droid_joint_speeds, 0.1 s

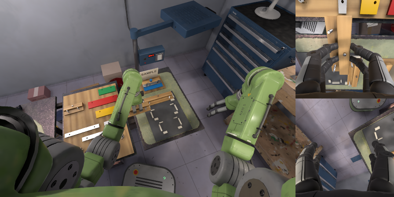R joints 18 -31 94 54 111 159 3, 434 -311 204, 0 0 -100, 0 100 0, 126, tips 18 -74 147, 18 74 147, -18 74 147, -18 -74 147. L joints -9 -18 58 71 56 -144 -86, 457 143 96, 0 1 -100, 88 48 0, 23, tips 19 18 146, 18 -21 146, -18 -21 146, -18 19 146. Torso joints 754. Base. Camera 101 11 787, 52 9 -85, 17 -99 0

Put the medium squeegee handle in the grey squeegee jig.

[0.00, 0.00, 0.00, 0.00, 0.00, 0.00, 0.00, 0.00, 0.000, 0.000, 0.000, 0.000, 0.000, 0.000, 0.000, 0.000, 0.000, 0.000, 0.000, 0.000, -0.55, 0.38, -0.12, -0.39, -0.19, 0.25, 0.36, 0.93, 0.000, 0.000, 0.000, 0.000, 0.000, 0.000, 0.000, 0.000, 0.000, 0.000, 0.000, 0.000, 0.000, 0.000, 0.000, 0.00]
